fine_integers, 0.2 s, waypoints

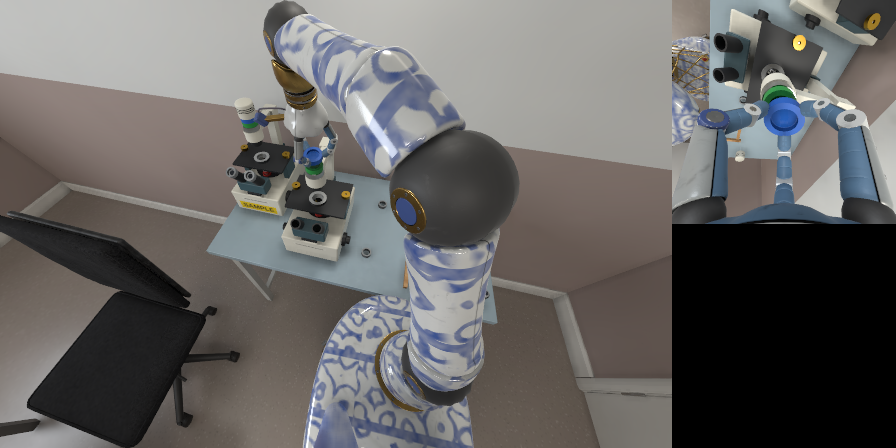R 450 308 354, 19 0 -98, 96 -23 18, 40, tips 0 -27 146, 24 14 146, -25 15 146. Base. Camera 10 165 717, 55 11 -83, 19 -98 0
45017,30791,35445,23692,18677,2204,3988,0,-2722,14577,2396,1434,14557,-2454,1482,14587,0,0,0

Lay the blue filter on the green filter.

45040,30714,34219,23695,18724,2230,2542,0,-328,13443,-604,-266,12857,527,-314,12799,6,8,1
